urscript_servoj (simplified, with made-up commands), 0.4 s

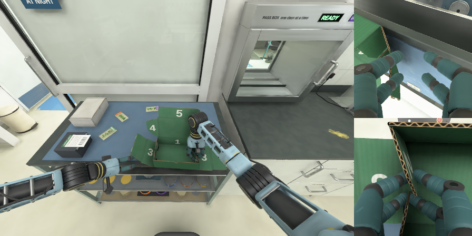R joints 40 4 -38 64 34 -107 -57, 472 -91 905, -25 0 -97, 1 100 -1, 0, tips 18 -6 129, 19 6 130, -19 -1 126, -19 -13 127. L joints 35 83 -77 126 32 -19 -11, 410 228 950, 55 -43 -72, 3 87 -50, 27, tips 19 22 131, 19 -21 132, -19 -22 131, -19 22 131. Torso joints 825. Base. Head 0 45. Camera 127 2 1529, 71 0 -70, 0 -100 0
right: servoj([0.6956, 0.0745, -0.6624, 1.1089, 0.5894, -1.8674, -0.9945])
right: rq_move(255)
right: set_thumb([0.018, -0.006, 0.129])
right: set_index([0.019, 0.006, 0.130])
right: set_middle([-0.019, -0.001, 0.126])
right: set_ring([-0.019, -0.013, 0.127])
left: servoj([0.6070, 1.4550, -1.3459, 2.1947, 0.5582, -0.3371, -0.1974])
left: rq_move(193)
left: set_thumb([0.019, 0.022, 0.131])
left: set_index([0.019, -0.021, 0.132])
left: set_middle([-0.019, -0.022, 0.131])
left: set_ring([-0.019, 0.022, 0.131])
set_torso([0.825])
set_base([0.000, 0.000, 0.0000])
set_head([-0.0003, 0.7844])

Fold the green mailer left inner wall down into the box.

right: servoj([0.7029, 0.0628, -0.6626, 1.0420, 0.5972, -1.8400, -1.0229])
right: set_thumb([0.019, 0.015, 0.117])
right: set_index([0.019, -0.025, 0.108])
right: set_middle([-0.019, -0.024, 0.108])
right: set_ring([-0.019, 0.014, 0.112])
left: servoj([0.8571, 1.3188, -1.3490, 1.9324, 1.9418, -0.6917, -1.3558])
left: rq_move(178)
left: set_thumb([0.019, 0.025, 0.131])
left: set_index([0.019, -0.025, 0.132])
left: set_middle([-0.019, -0.031, 0.131])
left: set_ring([-0.019, 0.025, 0.131])
set_torso([0.824])
set_base([0.000, 0.000, -0.0001])
set_head([0.0000, 0.7827])
